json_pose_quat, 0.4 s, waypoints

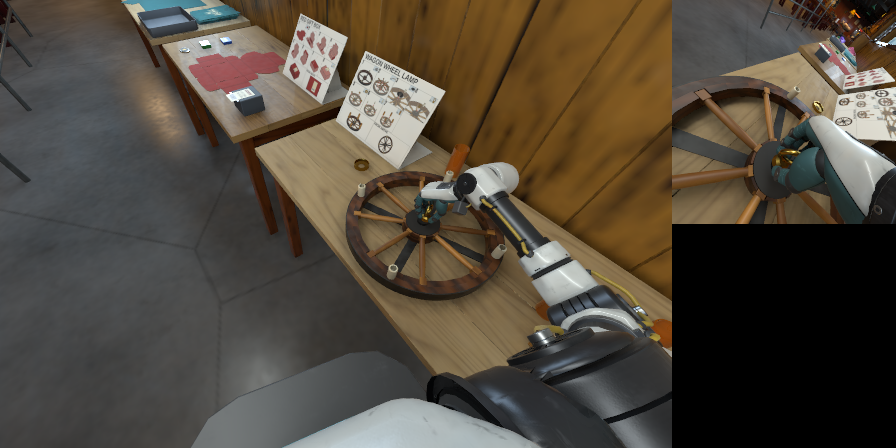R 456 -447 900, 0 1 -100, 89 45 0, 17, tips 15 30 124, 21 61 125, 4 62 125, -12 56 122, -28 58 109. Base. Camera 67 -32 1503, 58 -21 -78, -34 -94 0
{"arm": {"position": [0.456, -0.447, 0.900], "rotation": [0.002, -0.525, -0.851, -0.003], "gripper": 0.017, "thumb": [0.015, 0.030, 0.124], "index": [0.021, 0.061, 0.125], "middle": [0.004, 0.062, 0.125], "ring": [-0.012, 0.056, 0.122], "little": [-0.028, 0.058, 0.109]}, "base": [0.000, 0.000, 0.000]}

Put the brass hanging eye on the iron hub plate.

{"arm": {"position": [0.475, -0.461, 0.884], "rotation": [0.002, -0.587, -0.809, -0.002], "gripper": 0.002, "thumb": [0.016, 0.046, 0.119], "index": [0.020, 0.051, 0.122], "middle": [0.005, 0.057, 0.123], "ring": [-0.012, 0.057, 0.122]}}
